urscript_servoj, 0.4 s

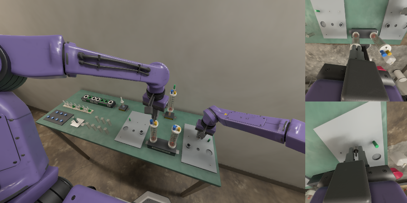R joints 111 35 49 96 87 72 -138, 521 -188 45, 0 0 -100, -22 -98 0, 16. L joints 156 18 42 108 -10 -79 60, 426 86 272, 1 0 -100, -21 -98 0, 4. Torso joints 781. Base. Camera 127 20 644, 71 19 -68, 25 -97 0
servoj([1.9360, 0.6134, 0.8487, 1.6675, 1.5111, 1.2486, -2.4001]) # right
rq_move(211) # right
servoj([2.7143, 0.3174, 0.7302, 1.8885, -0.1682, -1.3847, 1.0404]) # left
rq_move(245) # left
set_torso([0.781])
set_base([0.000, 0.000, 0.0000])

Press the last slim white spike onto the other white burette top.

servoj([1.9369, 0.6128, 0.8493, 1.6661, 1.5125, 1.2511, -2.4022]) # right
servoj([2.7098, 0.3223, 0.7329, 1.8903, -0.1706, -1.3912, 1.0455]) # left
rq_move(254) # left
set_base([0.000, 0.000, -0.0002])
